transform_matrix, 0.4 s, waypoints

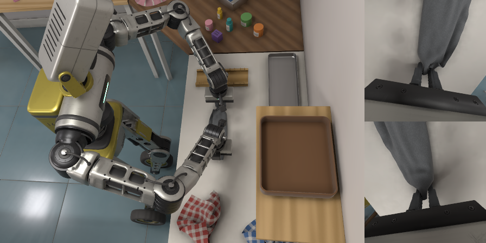R 433 -45 13, 0 0 -100, 100 -1 0, 15. L 432 179 13, 0 0 -100, -100 0 0, 15. Base. Camera 549 -502 1222, -20 44 -88, 98 10 -17
right matrix: 0.006 1.000 -0.002 0.433 1.000 -0.006 -0.002 -0.045 -0.002 -0.002 -1.000 0.013; gripper: 0.015
left matrix: -0.001 -1.000 -0.001 0.432 -1.000 0.001 0.002 0.179 -0.002 0.001 -1.000 0.013; gripper: 0.015
base: 0.000 0.000 0.000

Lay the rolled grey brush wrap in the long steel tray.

right matrix: 0.006 1.000 -0.002 0.432 1.000 -0.006 -0.001 -0.045 -0.002 -0.002 -1.000 0.013
left matrix: 0.000 -1.000 -0.001 0.432 -1.000 0.000 0.002 0.179 -0.002 0.001 -1.000 0.013; gripper: 0.012
